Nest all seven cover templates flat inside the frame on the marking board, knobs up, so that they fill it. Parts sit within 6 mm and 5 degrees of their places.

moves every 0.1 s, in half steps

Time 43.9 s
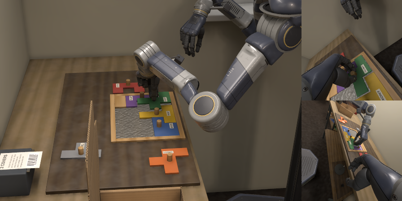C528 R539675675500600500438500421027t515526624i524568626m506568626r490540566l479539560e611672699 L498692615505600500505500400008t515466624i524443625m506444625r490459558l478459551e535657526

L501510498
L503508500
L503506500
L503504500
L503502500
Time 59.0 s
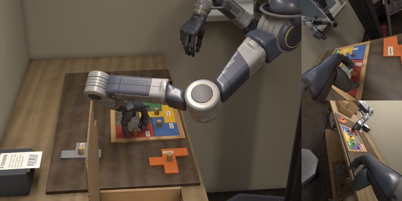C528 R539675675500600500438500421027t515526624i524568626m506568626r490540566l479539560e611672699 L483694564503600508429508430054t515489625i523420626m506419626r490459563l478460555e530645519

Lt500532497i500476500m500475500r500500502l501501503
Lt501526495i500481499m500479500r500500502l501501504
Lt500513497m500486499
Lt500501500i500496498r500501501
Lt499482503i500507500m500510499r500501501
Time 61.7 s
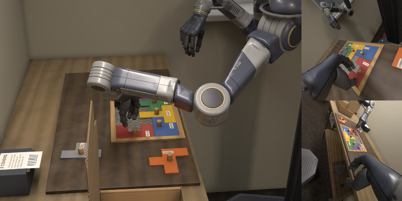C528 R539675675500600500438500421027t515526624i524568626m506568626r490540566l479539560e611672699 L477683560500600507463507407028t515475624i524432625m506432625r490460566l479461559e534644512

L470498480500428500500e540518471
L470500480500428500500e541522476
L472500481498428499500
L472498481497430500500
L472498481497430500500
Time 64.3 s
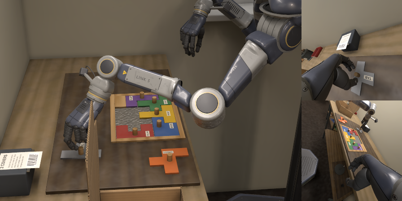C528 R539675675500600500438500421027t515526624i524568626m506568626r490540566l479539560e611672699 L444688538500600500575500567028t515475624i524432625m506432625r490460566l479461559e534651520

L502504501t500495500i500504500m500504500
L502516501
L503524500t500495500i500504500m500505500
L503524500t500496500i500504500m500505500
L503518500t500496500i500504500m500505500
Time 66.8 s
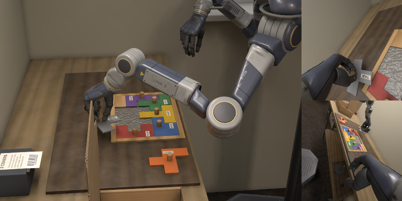C528 R539675675500600500438500421027t515526624i524568626m506568626r490540566l479539560e611672699 L458681564500600499589499454008t515465624i524441625m506443625r490459557l478459551e543653511

L530498553501574498500e487486500
L530498553502572501500e481486505
L531500554502572501500e473486515
L533498553500572500500
L531498552500572500500
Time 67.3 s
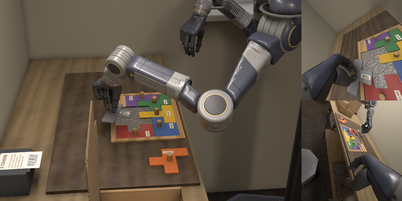C528 R539675675500600500438500421027t515526624i524568626m506568626r490540566l479539560e611672699 L465681578500600499540500408008t515465624i524441625m506443625r490458556l478459551e537649513

L533498553500574500500
L531498554500574500500
L530500553500572500500
L531498552500572500500e454470550
L531498552500572500500e454468556
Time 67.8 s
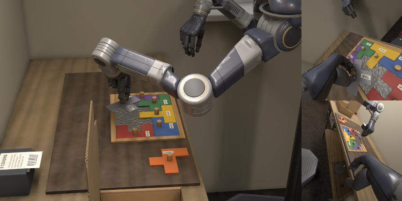C528 R539675675500600500438500421027t515526624i524568626m506568626r490540566l479539560e611672699 L473681593500600499472499404008t515465624i524441625m506443625r490458556l478459551e526643525

L531498552500572500500e457470565
L529504548500566500500e463474568
L524510541500556500500e474480563
L518518529500540500500e484490551
L510524513500520500500e494498528
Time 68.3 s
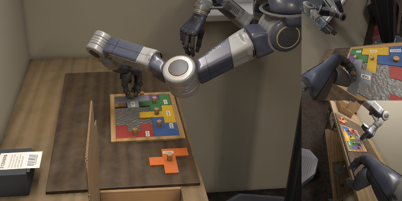C528 R539675676500600500438500421027t515526624i524568626m506568626r490540566l479539560e611672699 L479684604500600500429499429008t515465624i524441625m506443625r490458556l478459551e517637541

L506520502500508500500
hold
L501502498
L501500498
hold
Lr500501502
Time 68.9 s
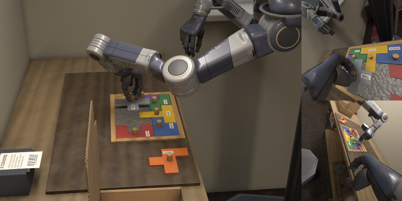C528 R539675675500600500438500421027t515526624i524568626m506568626r490540566l479539560e611672699 L480686604500600500428500431008t515465624i524441625m506443625r490458556l478459551e517638542

hold
hold
Lr500501501
Lr500501501
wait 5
L501502498
L500506497498500499500
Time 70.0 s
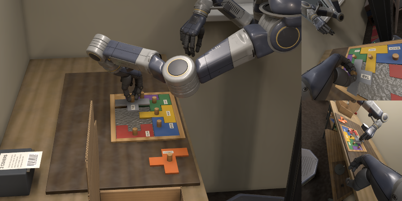C528 R539675675500600500438500421027t515526624i524568626m506568626r490540566l479539560e611672699 L479687604500600500428500430008t515465624i524441625m506443625r490460559l478459551e517638542

L501512498497500498500
L501516498
L503518500
L501516498
L501514498
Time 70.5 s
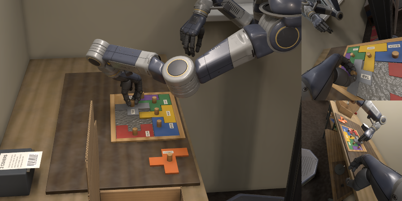C528 R539675675500600500438500421027t515526624i524568626m506568626r490540566l479539560e611672699 L479691604501600498428499431008t515465624i524441625m506443625r490460559l478459551e517639544

L501510498
L503508500
L503508500
L501508498
L501504498
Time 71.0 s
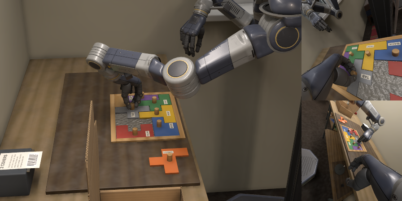C528 R539675675500600500438500421027t515526624i524568626m506568626r490540566l479539560e611672699 L479694604501600498428499431008t515465624i524441625m506443625r490460559l478459551e518640544

L503502500
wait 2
Lt500493498i499504499m500503499r500501501
Lt500498500i500501500m500501500r500500501
Lt500501500i500499500m500499500r500499500
Lt500502500i500498500m500498500r500499499
Lt500503500i500496500m500496500
Lt500504500i500495500m500495500
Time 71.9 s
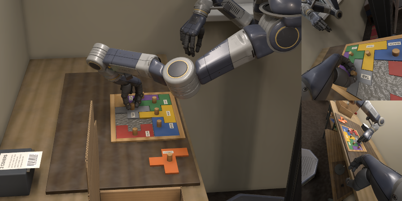C528 R539675675500600500438500421027t515526624i524568626m506568626r490540566l479539560e611672699 L479694604501600498428499431014t515468625i524438625m506440625r490460559l478459551e518640545

Lt500511500i500490500m500489500r500500502l500500503
Lt500518500i499486500m500481500l500501503
Lt500523499i500479500m500477500r500499504l500502506
Lt500524500i500476501m500475500r500500504
Lt501523499i500474499m500474499r500499503l500500503
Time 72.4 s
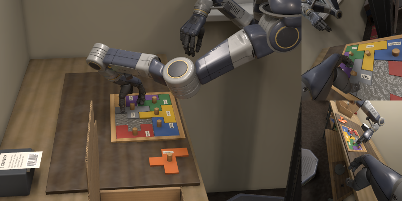C528 R539675675500600500438500421027t515526624i524568626m506568626r490540566l479539560e611672699 L479694604501600498428499431065t515493625i524413626m506413626r490459563l478461557e518640545

Lt501516499i500483499m500481499r500500502l501500502
Lt500509499r500500502
Lt500506499i500496499
Lt500489500i500511500m500511500l500500501
Lt500486501m500513501
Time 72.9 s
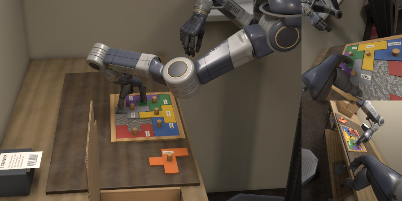C528 R539675675500600500438500421027t515526624i524568626m506568626r490540566l479539560e611672699 L479694604501600498428499431087t515504624i524403626m506401625r490459566l479461559e518640545

Lt500487500i500512500m500513500
Lt500489500i500511500m500512500
Lt500487500i500513500m500512500
Lt500486500i500512500m501512500
Lt500489500i500512500m501512500
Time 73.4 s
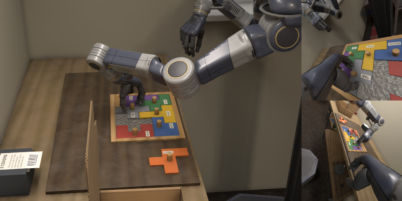C528 R539675675500600500438500421027t515526624i524568626m506568626r490540566l479539560e611672699 L479694604501600498428499431047t515484624i524422625m506421625r490459566l479461560e518640545

Lt500491500i500512500m500512500
Lt500493500i500505500m500505500
Lt500498500i500504500m500505500
Li500501500m500501500
Lt500497499i500504499m500503499l500500499
Lt500498500i500501500m500502500l501500500
Lt500497500i500502500m500502500
L502498497t500493499i499503500m500503500r500500498l500500498
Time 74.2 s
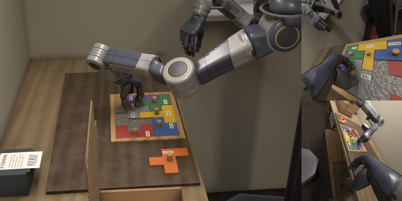C528 R539675675500600500438500421027t515526624i524568626m506568626r490540566l479539560e611672699 L479694604501600498428499431027t515475624i524432625m506432625r490459566l479461559e518640545

Lt499500500i500499500m500499500r500501500l500500501
L501486498t500502500i500498500m500499500l500500501
L503468500
L510454480500492500500
L522448446500476500500
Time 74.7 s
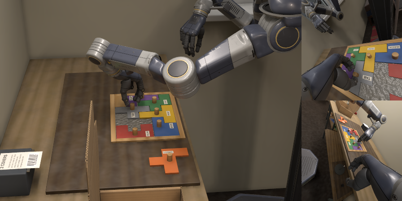C528 R539675676500600499438500421027t515526624i524568626m506568626r490540566l479539560e611672699 L480688603501600498430499429028t515475624i524432625m506432625r490460566l479461560e518639541

L532458416500464500500e546522391
L541478401502456501500e568534386
L546494394503454500500e586544395
L545498393501452498500e597544410
L542500393500452500500e600540426
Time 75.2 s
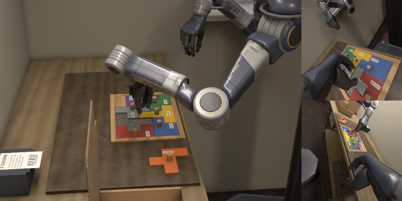C528 R539675675500600500438500421027t515526624i524568626m506568626r490540566l479539560e611672699 L490683577501600499463500407028t515475624i524432625m506432625r490460566l479461560e538649513

L542500396500452500500e605536439
L543500395500454500500e608534452
L542498393500454500500e607530466
L542500393500452500500e607526479
L543500395500452500500e601524490
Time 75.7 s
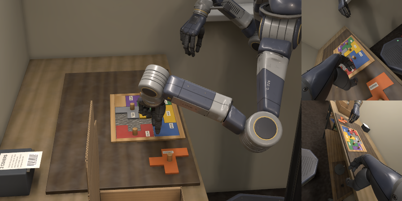C528 R539675675500600500438500421027t515526624i524568626m506568626r490540566l479539560e611672699 L501683548500600501508501400028t515475624i524432625m506432625r490460566l479461560e568659501

L540504402500456500500e591522500
L535512416498462499500
L525520441498474499500
L512526471498488499500
L505520491
